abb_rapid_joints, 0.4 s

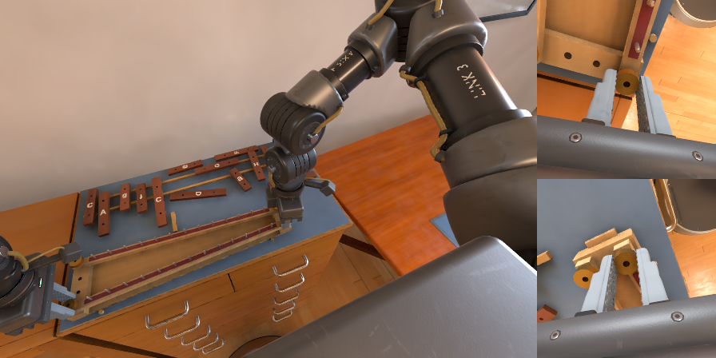R joints 110 22 -125 132 -58 -3 116, 390 -185 1010, 0 0 -100, -97 23 0, 22. L joints 105 46 -118 136 -71 -5 -90, 377 296 1010, 0 0 -100, -100 -5 0, 22. Torso joints 830. Base. Camera 122 -29 1522, 60 -25 -76, -39 -92 0
T_ROB_R: MoveAbsJ [110.0,22.5,-125.0,131.9,-57.7,-3.2,116.3], vmax, fine, tool0;
T_ROB_R: g_MoveTo 22.1;
T_ROB_L: MoveAbsJ [105.3,45.9,-118.1,136.2,-70.7,-4.6,-90.4], vmax, fine, tool0;
T_ROB_L: g_MoveTo 22.1;
Set_torso [829.6];
Set_base [0.0,0.0,0.0];

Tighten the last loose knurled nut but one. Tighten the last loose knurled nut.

T_ROB_R: MoveAbsJ [109.7,22.8,-124.9,131.9,-57.8,-3.4,166.0], vmax, fine, tool0;
T_ROB_R: g_MoveTo 0.1;
T_ROB_L: MoveAbsJ [104.6,45.8,-117.3,136.0,-71.2,-4.7,-147.7], vmax, fine, tool0;
T_ROB_L: g_MoveTo 0.1;
Set_torso [830.5];
